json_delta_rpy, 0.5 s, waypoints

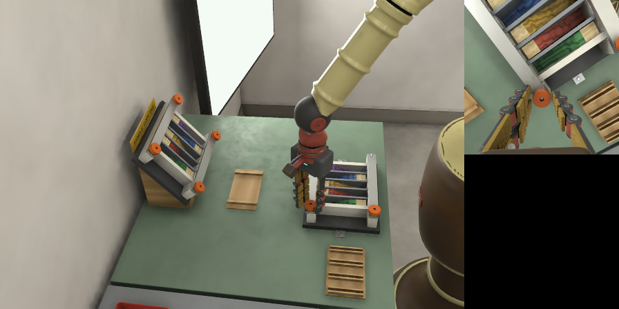R 501 182 80, 0 0 -100, -85 53 0, 37. Base. Camera 451 1081 1022, 20 -73 -65, -98 -19 -8

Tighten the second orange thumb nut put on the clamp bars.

{"arm": {"position": {"x": 0.4, "y": -0.3, "z": -0.4}, "rotation": {"roll": -0.1, "pitch": 0.1, "yaw": 69.1}}}
